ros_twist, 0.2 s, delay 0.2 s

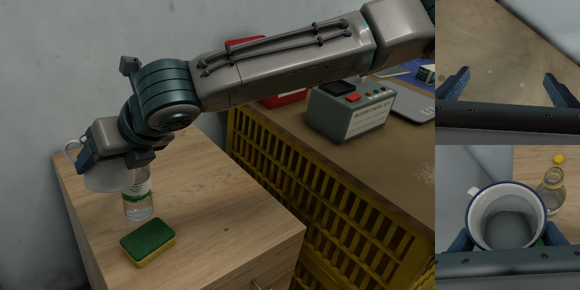R 552 -755 222, 26 -58 -77, -96 -12 -23, 81. L 711 237 438, 45 0 -89, 44 -87 22, 110. Camera 658 -304 569, -47 -67 -58, -83 55 5

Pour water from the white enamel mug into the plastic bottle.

right_twist: {linear: {x: -0.004, y: -0.004, z: 0.002}, angular: {x: 0.03, y: -0.04, z: 0.00}}
right_gripper: {position: 0.071}
left_twist: {linear: {x: 0.002, y: 0.000, z: -0.002}, angular: {x: 0.00, y: 0.00, z: 0.00}}
left_gripper: {position: 0.110}
